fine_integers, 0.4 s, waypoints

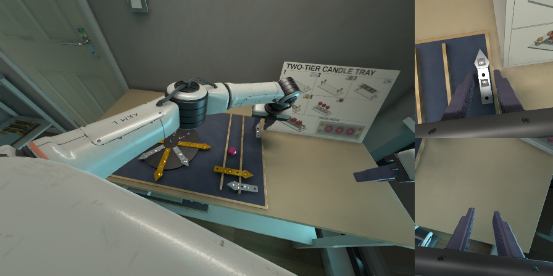R 437 -291 177, 32 -4 -95, 36 -92 16, 35. L 659 -18 41, 36 8 -93, 20 -98 0, 38. Base. Head 23 50. Camera 140 30 507, 58 25 -77, 39 -92 0
43676,-29098,17722,29427,5929,4646,3484,65868,-1753,4126,-30311,-3124,-5804,3821,0,0,0,4042,8813

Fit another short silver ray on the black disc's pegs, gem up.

43681,-29087,17726,29429,5933,4649,3484,65832,-1722,2511,-30386,-3035,-5898,921,-1,5,1,3976,8812
